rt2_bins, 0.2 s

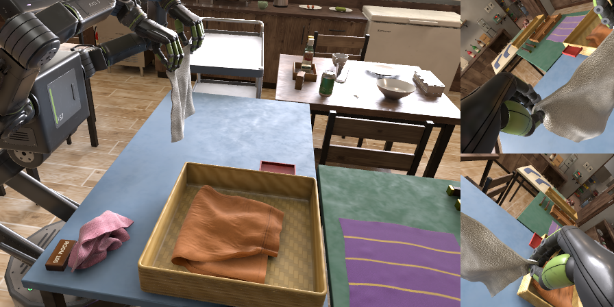R 446 -2 323, 18 1 -98, 98 6 18, 0, tips 17 43 122, 21 57 125, 4 58 125, -12 53 122, -28 55 109. L 457 211 320, 16 -6 -99, -92 36 -17, 0, tips 15 -43 122, 21 -58 125, 4 -57 124, -12 -54 122, -28 -57 109. Base. Camera 733 -1009 667, -8 85 -52, 99 13 5

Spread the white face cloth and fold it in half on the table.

0 128 128 128 128 128 128 255 128 128 128 128 128 128 128 128 128 128 128 128 128 128 128 128 128 128 128 128 128 255 128 128 128 128 128 128 128 128 128 128 128 128 128 128 128 128 128 128
